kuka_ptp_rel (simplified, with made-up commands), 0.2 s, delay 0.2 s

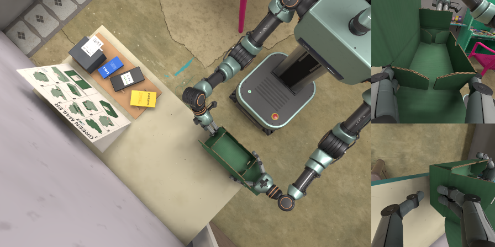R joints 38 0 79 36 -106 -80, 611 -105 926, 10 56 -82, -10 83 55, 26, tips 0 -27 146, 12 16 144, -12 17 145. L joints 38 11 48 82 -94 -2, 609 117 893, 4 -96 -28, -100 -6 5, 126, tips 0 74 146, 12 -74 146, -12 -74 147. Torso joints 690. Base. Camera 793 -78 2337, -9 -9 -99, -72 70 0

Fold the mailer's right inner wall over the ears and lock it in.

R: PTP_REL {A1 0.01, A2 0.09, A3 0.05, A4 0.10, A5 -0.06, A6 0.01}
R: GRIP(53.8)
R: SET_index({index_x 0.0, index_y 3.3, index_z 0.2})
R: SET_middle({middle_x 0.0, middle_y 3.0, middle_z 0.0})
L: PTP_REL {A1 -0.03, A2 0.00, A3 0.06, A4 0.01, A5 0.00, A6 0.03}
L: GRIP(114.0)
L: SET_thumb({thumb_x 0.0, thumb_y -2.1, thumb_z 1.0})
L: SET_index({index_x 0.0, index_y 2.4, index_z 1.3})
L: SET_middle({middle_x 0.0, middle_y 1.4, middle_z 1.1})
